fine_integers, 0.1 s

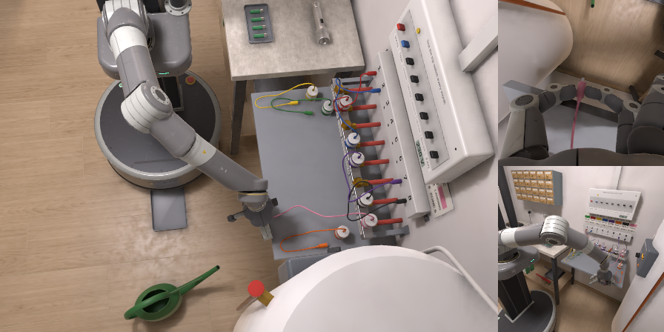R 641 374 -28, 17 17 -97, -96 -18 -20, 11, tips 0 -19 158, 30 125 157, 0 15 161, -30 125 157. Base. Camera 955 191 1597, -30 9 -95, 11 99 6
64086,37397,-2808,-22456,18402,-339,1118,0,-1903,15806,3034,12466,15708,0,1544,16068,-3034,12500,15669,0,0,0

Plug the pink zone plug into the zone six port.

64022,37340,-2727,-22457,18403,-340,0,0,-1503,15506,3034,11766,16308,0,644,15468,-3034,11800,16269,-5,0,-1
